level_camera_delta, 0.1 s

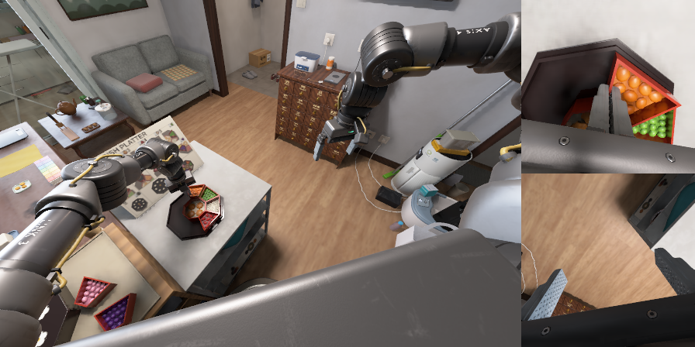R 238 407 399, 0 100 0, -97 0 -24, 110. L -347 714 435, 0 100 0, 85 0 53, 2. Base. Head -14 52. Camera 771, 0 79 61, 100 0 0

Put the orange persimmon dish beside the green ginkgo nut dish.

R500500500 L500507499500500500498 B500500500
